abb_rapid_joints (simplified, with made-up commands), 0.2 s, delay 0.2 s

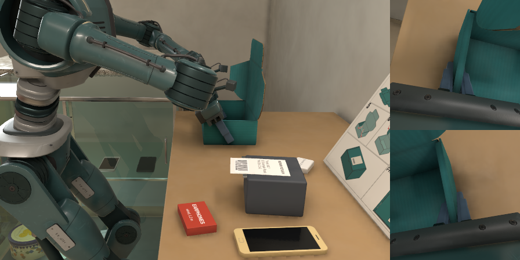R joints 70 19 -95 106 37 -87 97, 464 -26 843, 53 -5 -85, -10 -99 -1, 9. L joints 70 53 -94 116 40 -64 70, 486 198 844, 53 -4 -85, -9 -100 -1, 9. Torso joints 384. Base. Camera 260 -1001 1204, 10 94 -32, 99 -11 1
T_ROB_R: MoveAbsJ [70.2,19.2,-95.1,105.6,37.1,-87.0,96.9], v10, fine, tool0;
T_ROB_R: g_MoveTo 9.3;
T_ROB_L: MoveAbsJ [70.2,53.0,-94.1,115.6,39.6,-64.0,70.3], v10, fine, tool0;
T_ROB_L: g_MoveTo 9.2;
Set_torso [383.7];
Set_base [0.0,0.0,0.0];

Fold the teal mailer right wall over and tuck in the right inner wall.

T_ROB_R: MoveAbsJ [70.9,18.8,-95.7,105.0,38.1,-86.6,97.7], v20, fine, tool0;
T_ROB_R: g_MoveTo 22.3;
T_ROB_L: MoveAbsJ [69.2,53.3,-94.6,115.4,38.4,-63.1,70.7], v60, fine, tool0;
T_ROB_L: g_MoveTo 6.1;
Set_torso [379.7];
Set_base [0.0,0.1,0.0];
